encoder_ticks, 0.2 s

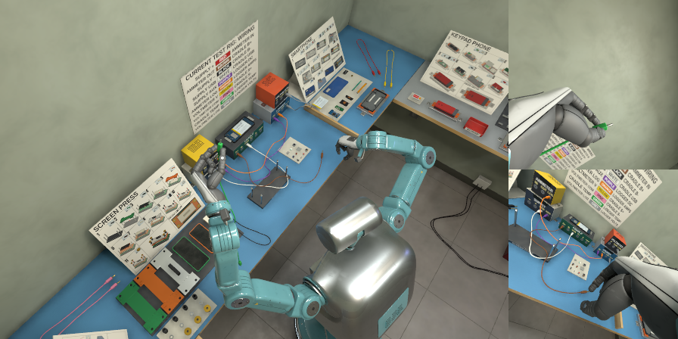R joints 153 73 -84 123 -83 99 -125, 468 -309 223, 0 4 -100, 100 -7 0, 11, tips 15 28 124, 15 65 125, 7 44 74. L joints 162 40 -55 57 -93 61 -73, 521 273 739, 39 -86 34, -91 -41 0, 1, tips 16 -34 124, 16 -56 125, 7 -45 62. Torso joints 90. Base. Camera 62 535 1474, 41 -34 -85, -65 -76 -1
3787,2875,1098,3446,1103,3174,627,11,15,28,124,15,65,125,7,44,74,3889,2498,1426,2692,991,2739,1221,1,16,-34,124,16,-56,125,7,-45,62,90,0,0,2048

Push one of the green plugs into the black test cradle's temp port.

3787,2874,1098,3446,1103,3174,627,11,14,28,125,15,66,125,7,44,74,3889,2498,1426,2691,991,2739,1221,0,17,-42,122,17,-48,123,7,-44,63,90,0,0,2048
